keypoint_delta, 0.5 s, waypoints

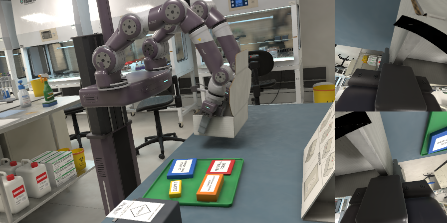R 82 376 1211, -39 90 19, -44 0 -90, 14. L 183 375 1417, -40 90 19, -43 0 -90, 14. Base. Camera 461, -3 23 97, 99 14 0

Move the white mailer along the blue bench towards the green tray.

R502500503498500495501499503 L500500501503500502499501494 B500457516
